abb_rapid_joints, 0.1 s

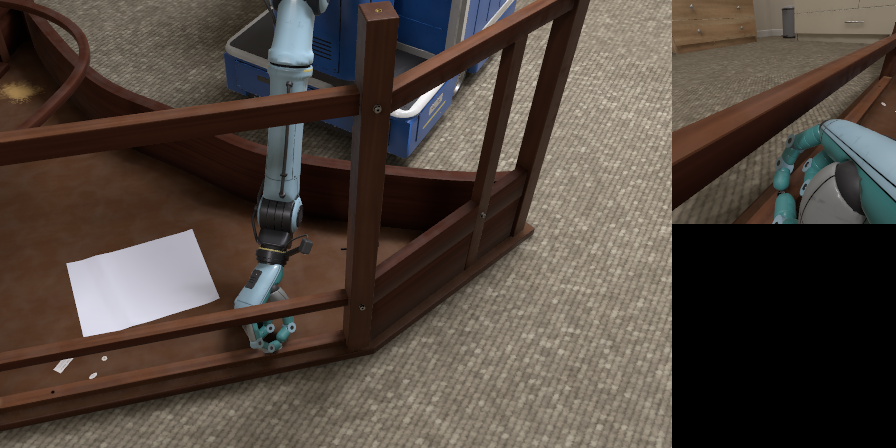R joints -21 99 38 18 5 -24 48, 972 314 44, 19 55 -81, 94 -33 -1, 0, tips 19 45 127, 29 65 130, 8 52 81, -12 48 72, -25 48 65. Camera 1666 824 1287, -60 -34 -72, -51 86 2
MoveAbsJ [-21.0,99.2,37.8,18.0,4.5,-24.4,48.0], vmax, fine, tool0;
g_MoveTo 0.0;
Set_thumb [19.0,45.0,126.8];
Set_index [29.2,64.6,130.0];
Set_middle [7.9,51.7,80.5];
Set_ring [-11.6,47.9,72.2];
Set_little [-24.9,47.9,64.9];

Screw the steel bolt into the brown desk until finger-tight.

MoveAbsJ [-25.7,99.9,33.1,23.6,36.5,-28.6,31.8], vmax, fine, tool0;
Set_thumb [23.3,56.8,121.0];
Set_index [24.4,52.9,122.0];
Set_middle [7.9,51.7,76.5];
Set_ring [-11.6,48.9,69.3];
Set_little [-24.8,47.6,62.7];
